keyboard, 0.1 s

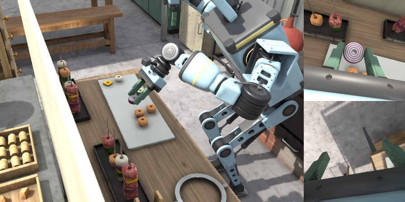R 108 612 1542, 0 100 0, 20 0 -98, 110. L -49 672 938, -65 71 -28, -41 -1 91, 43. Base. Camera 848, 1 59 81, 100 -2 0

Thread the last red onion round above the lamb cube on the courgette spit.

L> a10 r8 s19 x2
